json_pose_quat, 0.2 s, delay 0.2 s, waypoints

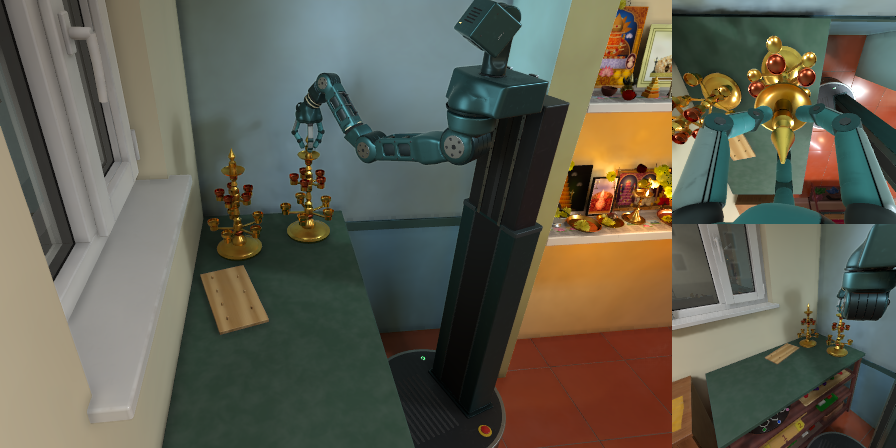R 286 -562 367, 0 0 -100, -67 74 1, 33, tips 0 -25 152, 22 12 152, -22 13 152. Base. Camera 948 925 1019, -40 -76 -51, -89 45 3
{"arm": {"position": [0.286, -0.562, 0.367], "rotation": [0.001, 0.358, -0.934, -0.003], "gripper": 0.033, "thumb": [0.000, -0.025, 0.152], "index": [0.022, 0.012, 0.152], "middle": [-0.022, 0.013, 0.152]}, "base": [0.000, 0.000, 0.000]}

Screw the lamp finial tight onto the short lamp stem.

{"arm": {"rotation": [0.002, 0.778, -0.628, 0.003], "gripper": 0.022, "thumb": [0.000, -0.018, 0.152], "index": [0.016, 0.010, 0.152], "middle": [-0.016, 0.010, 0.152]}}
